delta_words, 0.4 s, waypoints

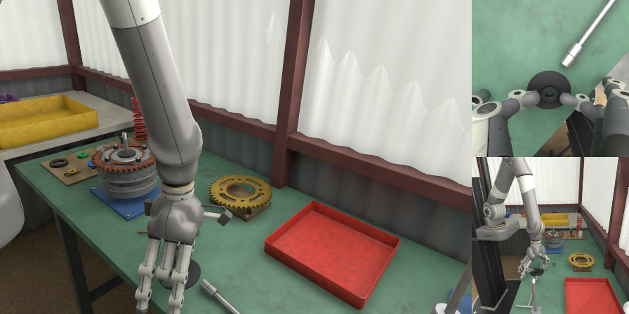R -94 487 471, -1 100 -5, -20 -5 -98, 33, tips 0 -30 158, 30 103 173, 0 27 161, -30 103 172. Base. Camera 1243, 2 44 90, 100 -5 0

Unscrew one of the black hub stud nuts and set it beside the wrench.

R up 27 away 1 cw 2 close 13t500507500i500522484m500494499r500522485 B500500500
